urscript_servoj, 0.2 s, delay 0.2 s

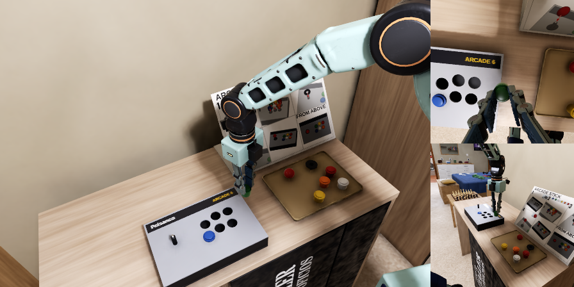R joints -34 40 9 92 -7 49 10, 444 343 136, -1 -1 -100, 58 -81 0, 24. Torso joints 343. Base. Camera -114 461 817, 74 -6 -67, -17 -98 -10
servoj([-0.5871, 0.6934, 0.1488, 1.6069, -0.1286, 0.8612, 0.1671])
rq_move(211)
set_torso([0.343])
set_base([0.000, 0.000, 0.0000])

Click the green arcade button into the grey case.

servoj([-0.7276, 0.7914, 0.1960, 1.4273, -0.1653, 0.9442, 0.1724])
rq_move(228)
